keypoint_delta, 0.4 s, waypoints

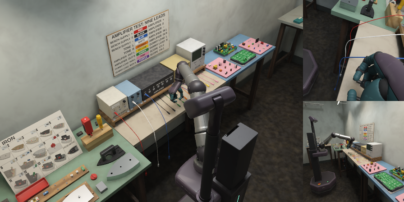R 106 1215 1393, 22 94 -26, -82 4 -57, 8, tips 17 30 106, 18 64 108, 6 43 74, -10 41 66, -21 39 59. Base. Camera 2113, -4 65 76, 100 6 0

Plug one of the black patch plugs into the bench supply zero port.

R460569544503501503495501498t499499500i500500500m500500500r500500500l500500500
